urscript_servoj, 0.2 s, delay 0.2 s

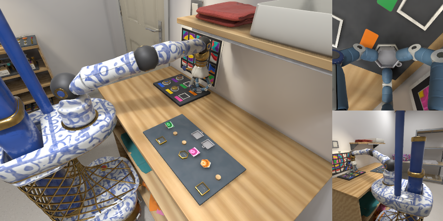R joints -148 -71 -117 51 -59 83 12, 676 -113 21, 1 -1 -100, 100 0 1, 32, tips 0 -25 132, 21 11 133, -21 11 133. Torso joints 437. Base. Camera 66 -732 556, 42 66 -63, 84 -55 -2
servoj([-2.5773, -1.2354, -2.0389, 0.8826, -1.0244, 1.4439, 0.2088])
rq_move(198)
set_thumb([0.000, -0.025, 0.132])
set_index([0.021, 0.011, 0.133])
set_middle([-0.021, 0.011, 0.133])
set_torso([0.437])
set_base([0.000, 0.000, 0.0000])

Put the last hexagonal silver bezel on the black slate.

rq_move(188)
set_thumb([0.000, -0.029, 0.132])
set_index([0.024, 0.013, 0.133])
set_middle([-0.024, 0.013, 0.133])
